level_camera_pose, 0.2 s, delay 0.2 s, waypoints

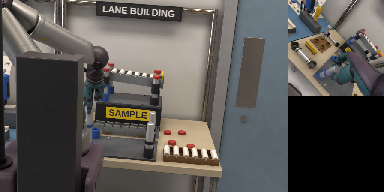R -176 376 1295, 0 100 1, -19 -1 98, 20, tips 15 29 124, 24 63 125, 5 65 125, -10 43 56, -22 42 51. Camera 1408, 2 23 97, 100 -7 0
R456594574500600501481499598020t500500500i500500500m500500500r500500500l500500500

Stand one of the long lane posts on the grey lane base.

R456594574499600500481500598007t502514496i499493498m501494498
